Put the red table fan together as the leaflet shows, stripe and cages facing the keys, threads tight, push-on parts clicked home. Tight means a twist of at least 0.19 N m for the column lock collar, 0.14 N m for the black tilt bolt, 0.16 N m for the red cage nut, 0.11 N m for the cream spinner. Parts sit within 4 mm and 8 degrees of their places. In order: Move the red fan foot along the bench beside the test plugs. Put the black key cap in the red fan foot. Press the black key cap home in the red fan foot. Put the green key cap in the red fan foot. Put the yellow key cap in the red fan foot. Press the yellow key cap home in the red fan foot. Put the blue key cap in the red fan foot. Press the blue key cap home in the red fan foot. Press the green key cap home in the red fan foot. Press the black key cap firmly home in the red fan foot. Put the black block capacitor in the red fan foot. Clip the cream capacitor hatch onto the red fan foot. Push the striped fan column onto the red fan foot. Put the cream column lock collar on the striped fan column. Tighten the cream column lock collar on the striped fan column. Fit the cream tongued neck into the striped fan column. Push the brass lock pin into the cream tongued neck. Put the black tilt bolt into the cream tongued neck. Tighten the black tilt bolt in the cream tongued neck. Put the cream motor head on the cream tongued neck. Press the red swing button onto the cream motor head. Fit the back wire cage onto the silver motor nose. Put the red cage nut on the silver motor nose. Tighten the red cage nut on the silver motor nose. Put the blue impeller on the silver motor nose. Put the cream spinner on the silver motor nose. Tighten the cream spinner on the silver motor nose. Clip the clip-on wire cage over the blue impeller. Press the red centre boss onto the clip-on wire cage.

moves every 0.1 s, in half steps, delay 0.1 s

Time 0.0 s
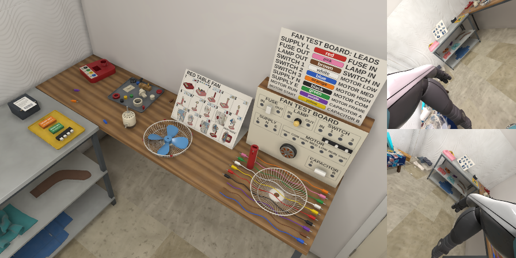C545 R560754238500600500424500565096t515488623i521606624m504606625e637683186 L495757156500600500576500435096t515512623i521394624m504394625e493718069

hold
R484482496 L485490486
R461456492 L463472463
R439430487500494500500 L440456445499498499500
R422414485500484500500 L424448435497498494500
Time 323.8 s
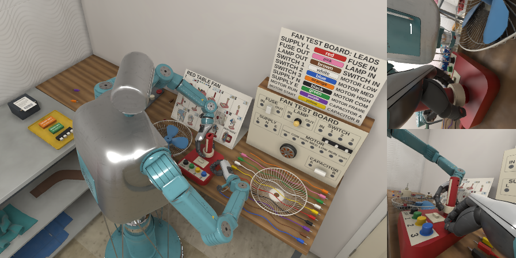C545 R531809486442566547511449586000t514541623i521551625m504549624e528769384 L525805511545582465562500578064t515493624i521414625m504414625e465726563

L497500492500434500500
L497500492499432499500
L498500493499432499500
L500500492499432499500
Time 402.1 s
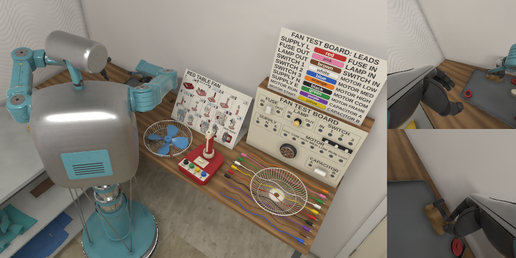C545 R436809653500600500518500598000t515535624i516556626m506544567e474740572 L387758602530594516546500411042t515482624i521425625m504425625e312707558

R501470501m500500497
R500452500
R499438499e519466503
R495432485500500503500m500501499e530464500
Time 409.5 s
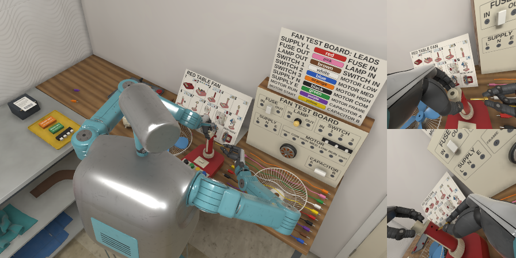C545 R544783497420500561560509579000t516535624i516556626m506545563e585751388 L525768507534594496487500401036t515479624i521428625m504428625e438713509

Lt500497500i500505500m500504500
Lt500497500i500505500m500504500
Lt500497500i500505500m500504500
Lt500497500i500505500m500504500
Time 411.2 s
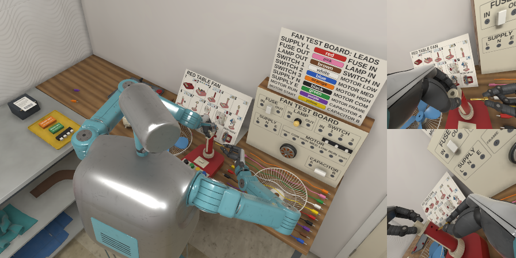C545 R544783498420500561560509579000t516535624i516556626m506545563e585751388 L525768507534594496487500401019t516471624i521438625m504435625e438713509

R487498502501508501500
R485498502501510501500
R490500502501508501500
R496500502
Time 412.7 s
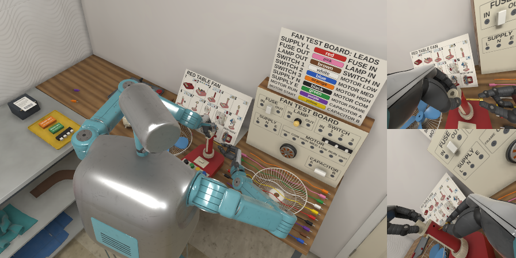C545 R541783499424499566565509575000t516535624i516556626m506545563e582756388 L525768507534594496487500401019t516471624i521438625m504435625e438713509

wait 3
R496498502
R492498506
R492500506
R495500506 Lt500485496m501506498
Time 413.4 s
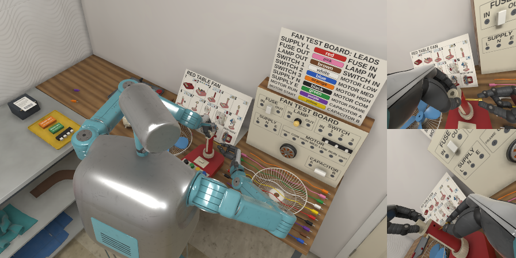C545 R540783500424499566565509575000t516535624i516556626m506545563e582756388 L525768507534594496487500401019t516471624i521438625m504435625e438713509

R496500504
hold
hold
R499500499
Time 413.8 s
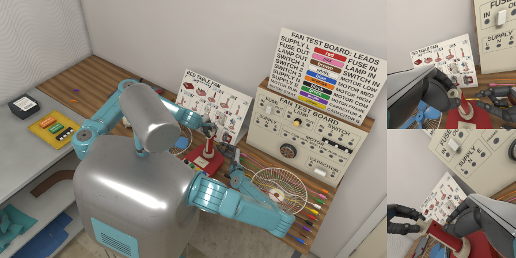C545 R539783500424499566565509575000t516535624i516556626m506545563e582757389 L525768507534594496487500401020t515471624i521438625m504435625e438713509

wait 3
R497500503
R493500505
R492498506t500516495i503481492
R492500506
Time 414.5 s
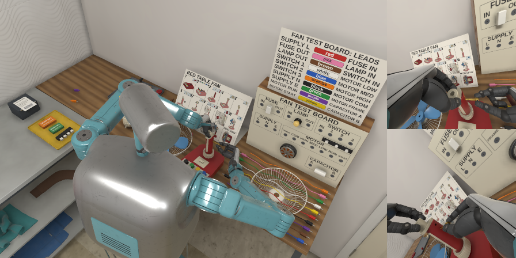C545 R538783501425499566565509575000t516535624i516556626m506545563e581758389 L525768507534594496487500401020t515471624i521438625m504435625e438713509

R493500505
R493500505t502517494
R493500505
R494500503
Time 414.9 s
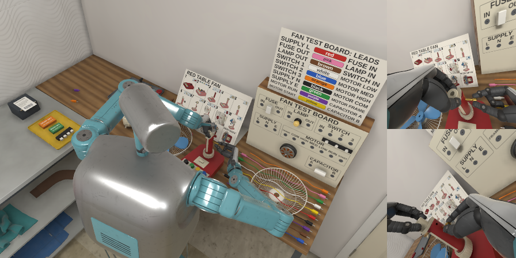C545 R537783502424499566565509575001t514535625i516555626m506545563e581759390 L525768507534594496487500401020t515471624i521438625m504435625e438713509

hold
hold
hold
R493498505t504521493i504479491
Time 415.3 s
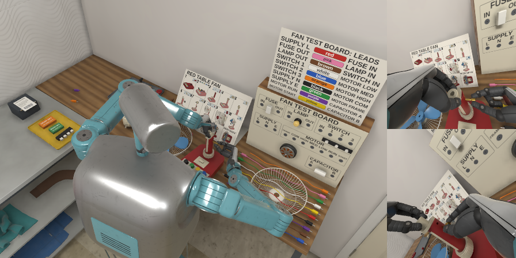C545 R537783502424499566565509575000t514535624i516555626m506545563e580759390 L525768507534594496487500401020t515471624i521438625m504435625e438713509

R489498509t504521492i504479490
R488500510
R488500510
R488498508
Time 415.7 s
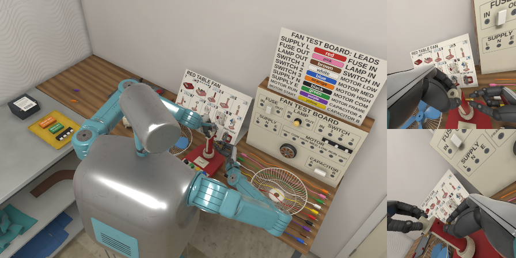C545 R535783503425499566565509575000t515535624i516555625m506545563e580760391 L525768507534594496487500401019t515471624i521438625m504435625e438713509

hold
R493500505
hold
hold
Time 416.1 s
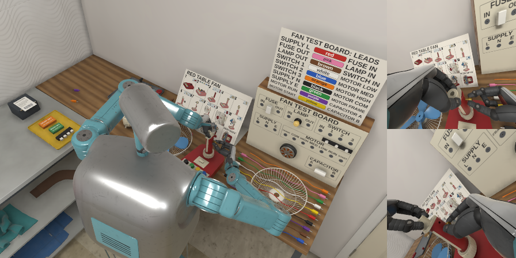C545 R535783504425499566565509575000t515535624i516555625m506545563e579760392 L525768507534594496487500401019t515471624i521438625m504435625e438713509

hold
R496500502t504519494i504481492
R497500500t503514496i503486495
Rt501505499i501495499
R499500501t499500500i500501500
Rt499499500
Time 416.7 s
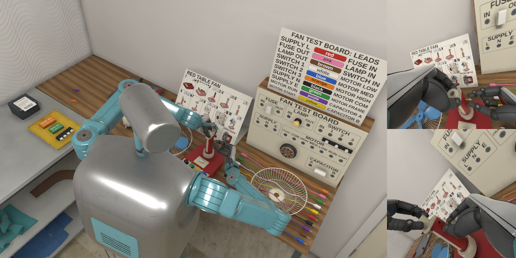C545 R535783504424499566565509575002t515534625i517557626m506545563e579760392 L525768507534594496487500401020t515471624i521438625m504435625e438713509

Rt500498499i500501499
Rt500498499i499502499
Rt500497500i499503500
Ri499503500
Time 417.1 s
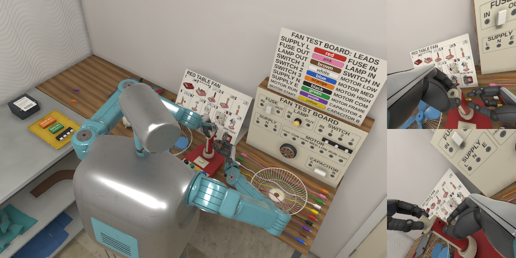C545 R534783504424499565565509575005t514532624i516559625m506545563e579760392 L525768507534594496487500401020t515471624i521438625m504435625e438713509

R503500497t500499500m500500502
R512500487t501501500i500502500m500500504
R522500479m500499504
R516500485m500499507
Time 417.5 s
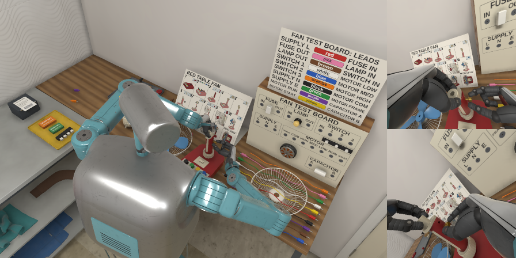C545 R536783502425499566565509575008t515531624i515562625m506545566e581759390 L525768507534594496487500401020t515471624i521438625m504435625e438713509

R505500494m500500504
Rm500501504
Rt500503500i500497500m500500504
Rt500505500i500495500
